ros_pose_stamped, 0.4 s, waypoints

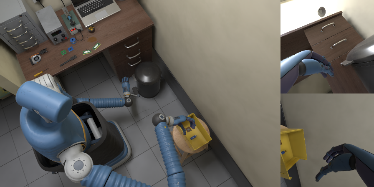R 675 -327 745, 24 -71 -66, 97 18 17, 50, tips 15 9 144, 23 74 142, 6 74 142, -10 75 137. L 556 374 350, 41 70 -59, -5 -63 -77, 0, tips 15 -40 143, 23 -51 141, 6 -52 141, -11 -49 138. Camera 339 -466 2155, 13 34 -93, 87 -49 -6
right_pose: {position: {x: 0.6747, y: -0.3266, z: 0.7447}, orientation: {x: 0.608, y: 0.679, z: -0.200, w: 0.360}}
right_gripper: {position: 0.0499}
right_thumb: {thumb_x: 0.0146, thumb_y: 0.0090, thumb_z: 0.1440}
right_index: {index_x: 0.0227, index_y: 0.0739, index_z: 0.1422}
right_middle: {middle_x: 0.0057, middle_y: 0.0739, middle_z: 0.1419}
right_ring: {ring_x: -0.0102, ring_y: 0.0746, ring_z: 0.1374}
left_pose: {position: {x: 0.5562, y: 0.3736, z: 0.3503}, orientation: {x: -0.885, y: 0.112, z: -0.177, w: 0.415}}
left_gripper: {position: 0.0000}
left_thumb: {thumb_x: 0.0151, thumb_y: -0.0404, thumb_z: 0.1433}
left_index: {index_x: 0.0227, index_y: -0.0505, index_z: 0.1412}
left_middle: {middle_x: 0.0060, middle_y: -0.0519, middle_z: 0.1412}
left_ring: {ring_x: -0.0105, ring_y: -0.0486, ring_z: 0.1375}

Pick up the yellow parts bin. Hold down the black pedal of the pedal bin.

right_pose: {position: {x: 0.6746, y: -0.3264, z: 0.7444}, orientation: {x: 0.608, y: 0.679, z: -0.200, w: 0.359}}
right_gripper: {position: 0.0501}
right_thumb: {thumb_x: 0.0143, thumb_y: 0.0089, thumb_z: 0.1438}
right_index: {index_x: 0.0227, index_y: 0.0741, index_z: 0.1423}
right_middle: {middle_x: 0.0062, middle_y: 0.0739, middle_z: 0.1420}
right_ring: {ring_x: -0.0102, ring_y: 0.0753, ring_z: 0.1374}
left_pose: {position: {x: 0.5544, y: 0.3822, z: 0.2930}, orientation: {x: -0.883, y: 0.078, z: -0.158, w: 0.435}}
left_thumb: {thumb_x: 0.0149, thumb_y: -0.0396, thumb_z: 0.1431}
left_index: {index_x: 0.0228, index_y: -0.0464, index_z: 0.1422}
left_middle: {middle_x: 0.0060, middle_y: -0.0467, middle_z: 0.1421}
left_ring: {ring_x: -0.0106, ring_y: -0.0453, ring_z: 0.1375}
